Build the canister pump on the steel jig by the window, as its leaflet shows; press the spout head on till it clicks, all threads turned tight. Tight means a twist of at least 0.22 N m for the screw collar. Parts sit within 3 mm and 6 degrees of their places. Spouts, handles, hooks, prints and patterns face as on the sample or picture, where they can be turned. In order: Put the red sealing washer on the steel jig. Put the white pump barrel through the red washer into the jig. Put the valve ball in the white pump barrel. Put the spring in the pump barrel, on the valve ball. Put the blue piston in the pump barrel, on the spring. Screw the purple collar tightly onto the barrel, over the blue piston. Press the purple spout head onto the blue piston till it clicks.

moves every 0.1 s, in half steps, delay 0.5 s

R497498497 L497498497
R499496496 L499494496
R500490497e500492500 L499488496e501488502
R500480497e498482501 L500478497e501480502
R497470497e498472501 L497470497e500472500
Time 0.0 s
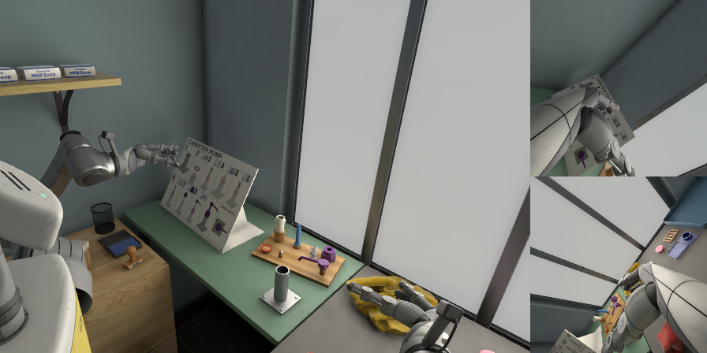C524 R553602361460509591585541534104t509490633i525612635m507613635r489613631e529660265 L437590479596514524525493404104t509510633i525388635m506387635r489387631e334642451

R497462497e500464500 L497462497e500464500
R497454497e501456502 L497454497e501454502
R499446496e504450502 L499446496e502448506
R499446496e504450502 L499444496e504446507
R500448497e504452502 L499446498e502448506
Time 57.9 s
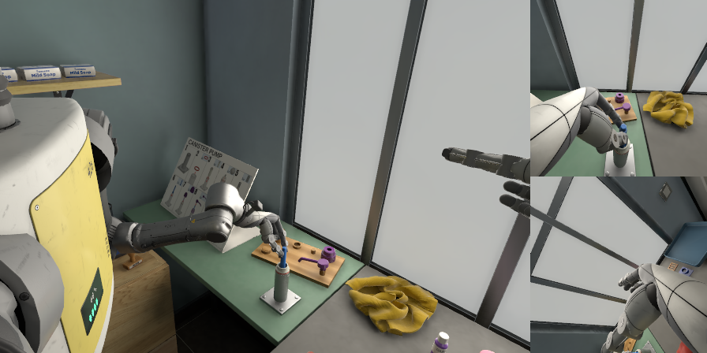C524 R568537344472509596589541522104t509490633i525612635m507613635r489613631e531595252 L516643441548583470454495411001t517462634i519437636m507451568r489453560e396630433

L498502499t502495499i500505499
L498500499t500501500i500499500
hold
Lt500501500
Li500499500
Lt500503500i500497500
Lt499507499i499493499m500501504r500501503
Li498494499m500501506r500501506
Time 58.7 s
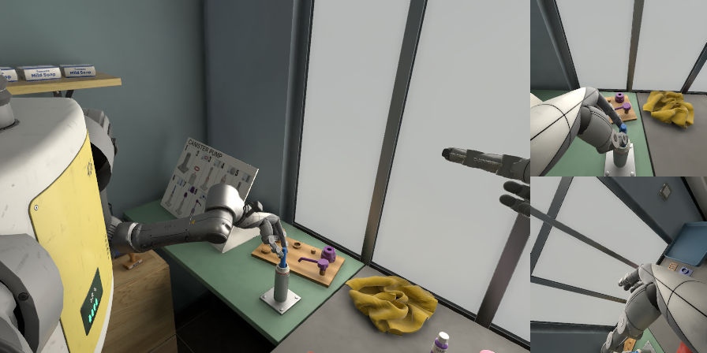C524 R568537344472509596589541522104t509490633i525612635m507613635r489613631e531595252 L516643441548583470454495411004t516463635i519435636m507451568r489453560e396631433

Lt499504500m500500506r500501506
Li498499500m500500507r500501506
L497498500m499500506r500502505
Lm499500502
Lm500500502r500501502
Lm500500502
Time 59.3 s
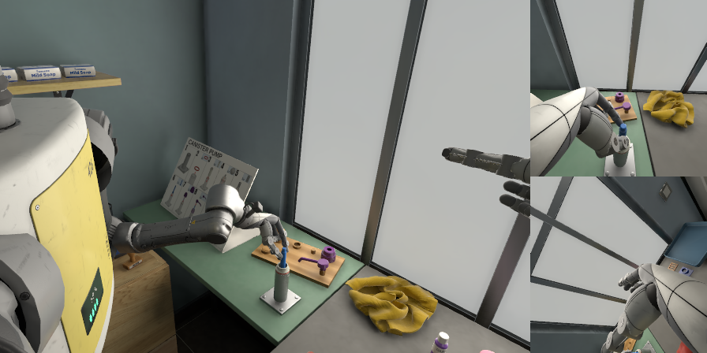C524 R568537344472509596589541522104t509490633i525612635m507613635r489613631e531595252 L516644441548583470454495411013t515470634i518429635m507452573r489455566e396631432

Lm500500502r500500501
hold
L497492500m500500501
L497484500
L502468501
L505452504
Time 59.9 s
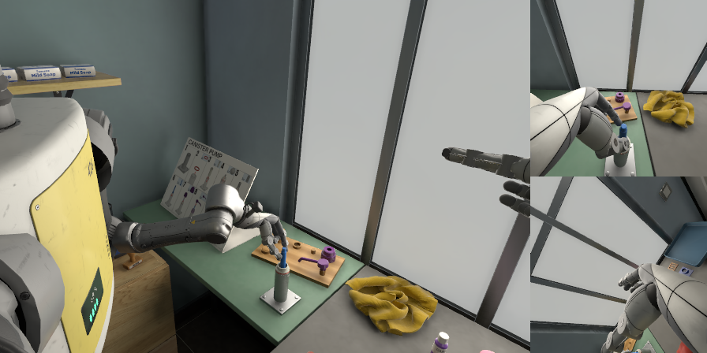C524 R568537344472509596589541522104t509490633i525612635m507613635r489613631e531595252 L516644441548583470454495411014t515470634i517428635m507453579r490457571e396630433

L512448513
L521452521
L521466521
L511484512
hold
hold
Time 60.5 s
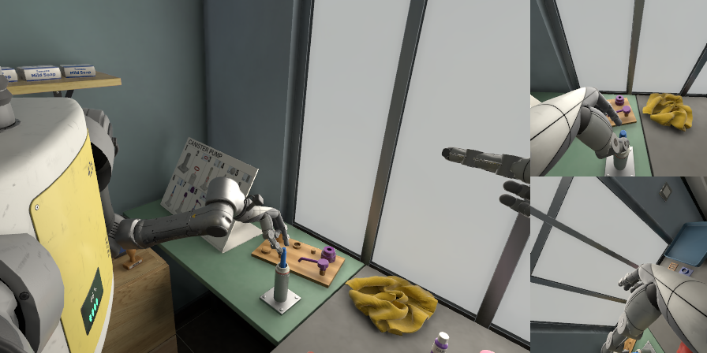C524 R568537344473509596589541522104t509490633i525612635m507613635r489613631e531595252 L517636442548582470454495411014t515470634i517428635m507453580r490456571e400629437

hold
hold
hold
L498500499
L498500499
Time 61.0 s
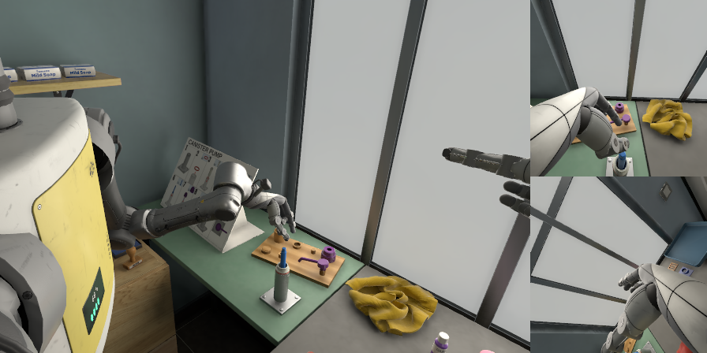C524 R568537344472509596589541522104t509490633i525612635m507613635r489613631e531595252 L521631445548583470454495411014t515470634i517428635m507453580r490456571e405628440

hold
hold
hold
Lt499504501i500494502m500500505
Lt497516502i500481503m499496523
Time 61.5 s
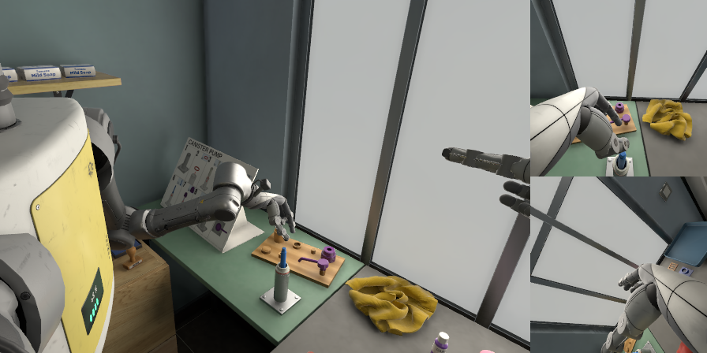C524 R569537344472509596589541522104t509490633i525612635m507613635r489613631e531595252 L521631445548583470454495411014t515470634i517428635m507453580r490456571e405628440

Lt495529501i503472502m498472546
Lt495534498i507468498m498444548
Lt496525496i507477496m500445530
Lt498513497i506488497m502460509
Lm502482500
hold
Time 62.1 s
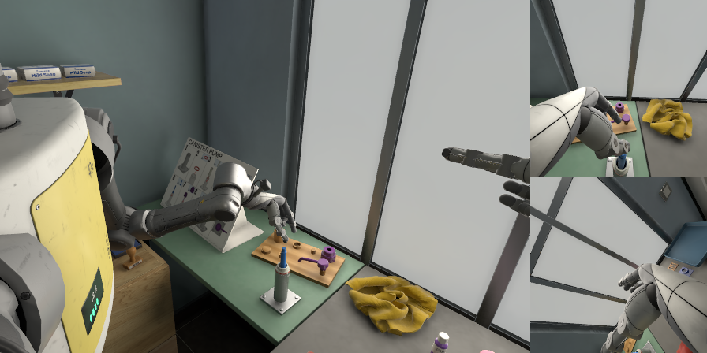C524 R568537344472509596589541522104t509490633i525612635m507613635r489613631e531595252 L521631445548583470454495411053t512491637i518405638m505440617r489456571e405628440

L500500500t501496501i501499500m501502500
L514506512505502504500t501492501i500502500m500508500
L530514526508504509500t502490501i500506500m500511500e538484533
L548526545511506518500t502489500i500509500m500511500
L561534558514506520500t502491500i500510500m500511500
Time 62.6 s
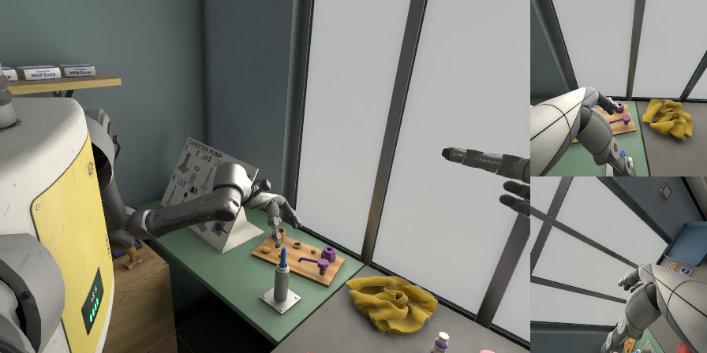C524 R568537344472509596589541522104t509490633i525612635m507613635r489613631e531595252 L521631445548583470454495411104t509510633i525390636m506388635r490456571e405628440

L568536565517506523500t502491500i500510500m500511500
L570536563517508523500t501496500i500510500m500505500
L570536563517508523500t501497500i500508500m500505500
L568536562518506521500t501497500i500503500
L568536562518506521500i500502500
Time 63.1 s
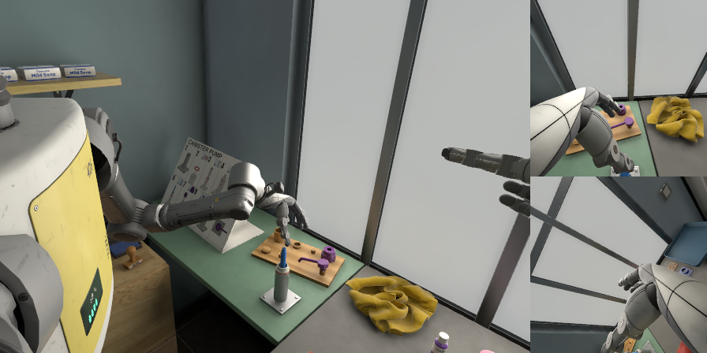C524 R568537344473509596589541521104t509490633i525612635m507613635r489613631e531595252 L530637454537589475451496413079t511496634i525400636m507402635r489456571e415624448

L568536562518508521500e593462512
L568538562518508521500t500492499i500505499m500505499r500500498e594462505
L563538558518506519500t500500499i500499500m500501500r499500500e593466494
L547540541515504513500t500501500i500499500m500499500
L527540524510502506500t500503500r500500501
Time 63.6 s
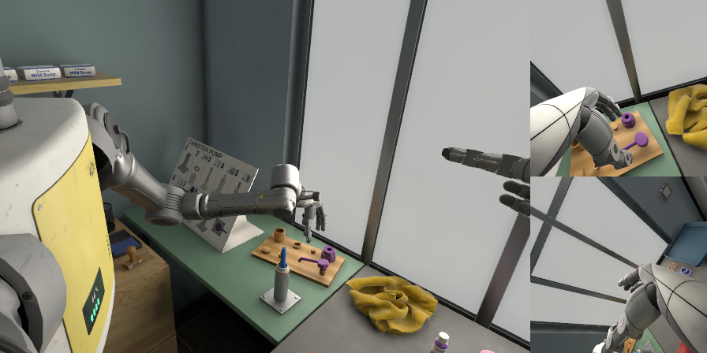C524 R568537344473509596589541521104t509490633i525612635m507613635r489613631e531595252 L548648472516598487446498416063t512489634i525410636m507410635r489456571e438616454

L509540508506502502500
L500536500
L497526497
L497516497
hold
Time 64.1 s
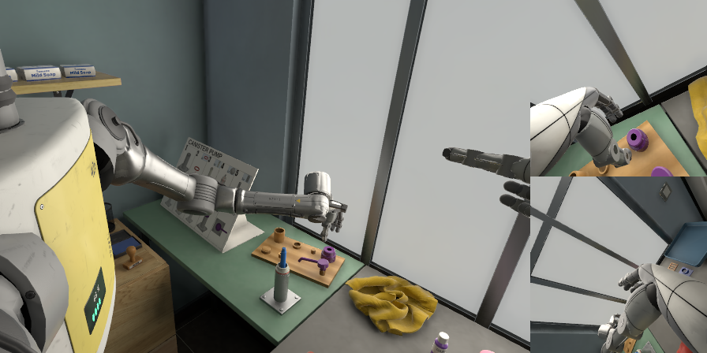C524 R569538344473509596589541521104t509490633i525612635m507613635r489613631e531595252 L562659486500600499442499418061t512488634i525410636m507411635r489456571e457609454

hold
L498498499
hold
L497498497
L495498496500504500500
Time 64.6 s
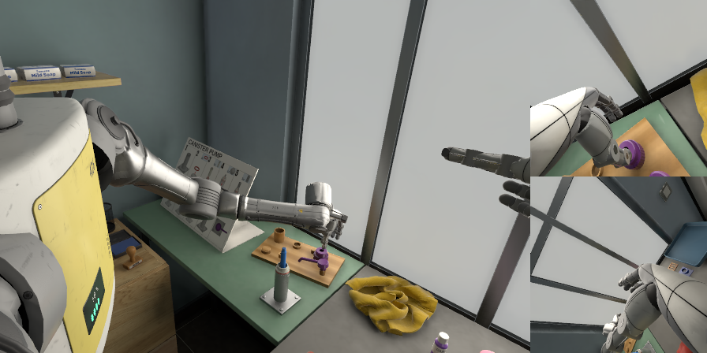C524 R568537344473509596589541522104t509490633i525612635m507613635r489613631e531595252 L562665486500600500442500419061t512488634i525410636m507411635r489456571e458611451

L493498496500510500500
L487496497500520500500
L481496494500528500500
L478496494500534500500
L477496493498536499500
L478496494498536499500
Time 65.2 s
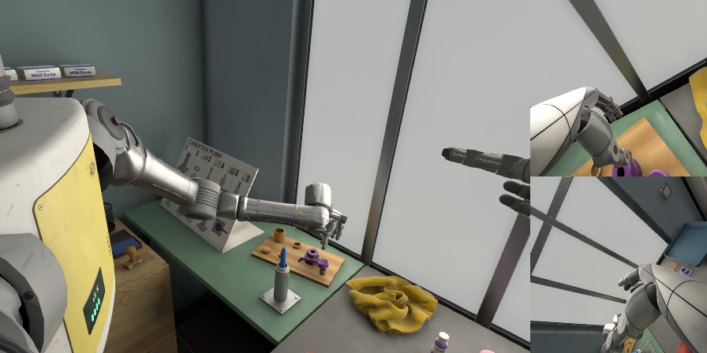C524 R569537344472509596589541522104t509490633i525612635m507613635r489613631e531595252 L561666486500600500438500422061t512488634i525410636m507411635r489456571e457611452

L477496493500536500500
L478496494500538500500
L477496493498538499500
L477496493498536499500e478466531
L477496493500536500500e484464531
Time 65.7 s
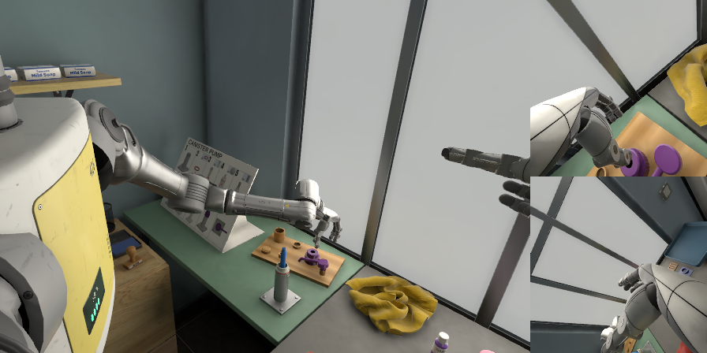C524 R568537344472509596589541522104t509490633i525612635m507613635r489613631e531595252 L557665484500600500418500442061t512488634i525410636m507411635r489456571e447608459

L478494494499536502500
L478498494497536500500
L481502494498530499500
L486512495500524500500
L491524495499514502500
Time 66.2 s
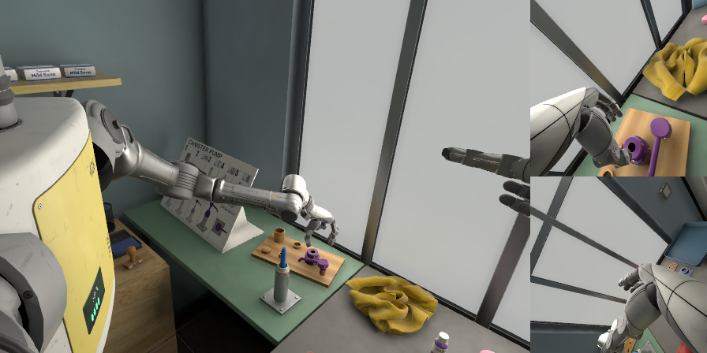C524 R568537344472509596589541522104t509490633i525612635m507613635r489613631e531595252 L551665483500600501404501473061t512488634i525410636m507410635r489456571e439601467

L496534499
L498534499
L500530497
L498528496
L497524497t500497500i500501499m500502500
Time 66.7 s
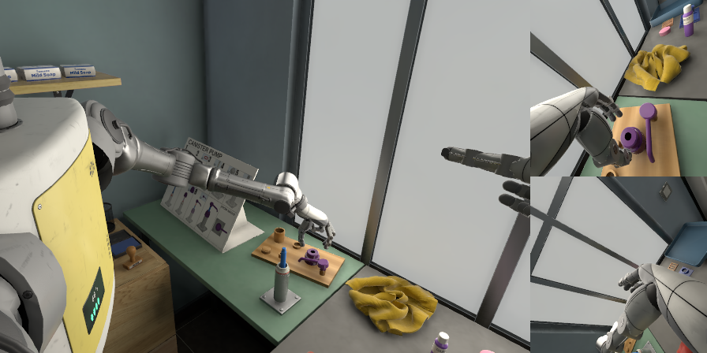C524 R568537344473509596589541522104t509490633i525612635m507613635r489613631e531595252 L547668482500600500400500498061t512488634i525410636m507410635r489456571e437596471

L497516497t501494501i500504500m500505500
L497510497i500505500
Lt501495500i500505500m500505500
Lt501496500i500505500m500505500
Lt501496500i500505500m500505500
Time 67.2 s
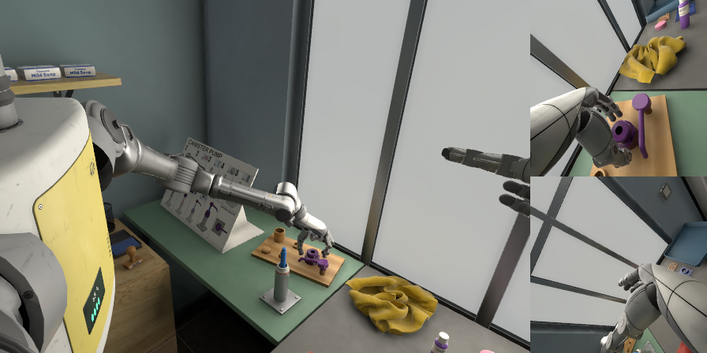C524 R568537344473509596589541522104t509490633i525612635m507613635r489613631e531595252 L547677482500600500400500498061t512488634i525411636m507411635r489456571e439600468

Li500505500m500505500
Lt500501500i500501500m500499500
Lt501492499i500503500m500503499r500500499
Lt501482497i500507499m500507498r500500497
Lt502475495i499511498m500511497
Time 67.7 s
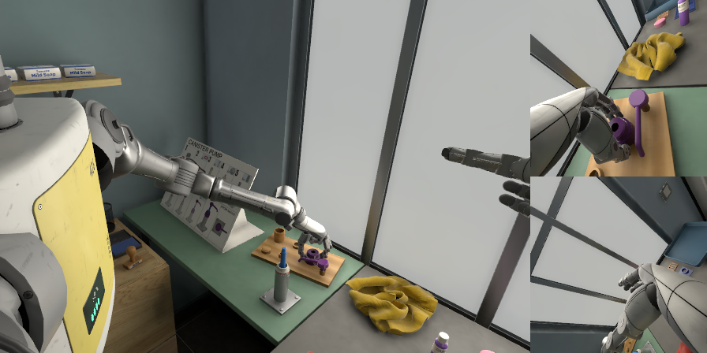C524 R568537344473509596589541522104t509490633i525612635m507613635r489613631e531595252 L547678482500600500400500497046t513481634i525418636m507418635r489456571e440600467

Lt502478495m500511497r500500497
L500494497t502477494i499513497m500513496r500500497
Lt502477495r500500497
Lt502477495r500500497
Lt502476495i498512498m499512497r500499497
Lt502476494r500499497
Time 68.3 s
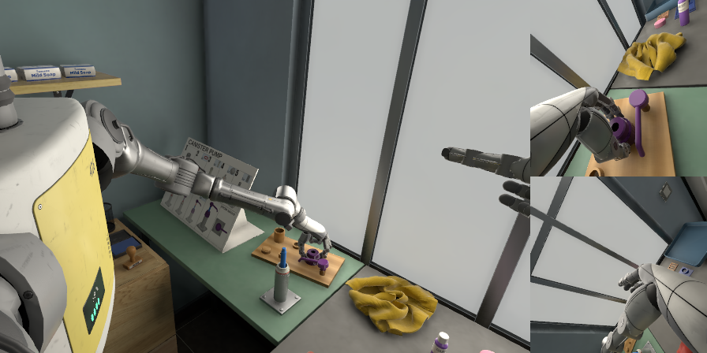C524 R568537344472509596589541522104t509490633i525612635m507613635r489613631e531595252 L547678482500600500400500497043t514478634i526419636m507419635r489456568e440600467

L497490497t502476494r500499497
L497478497t502476494
L501460493501496498500t502476495r500499498
L509440484500488500500t502476495
L515422471500480500500t502477495r500498499
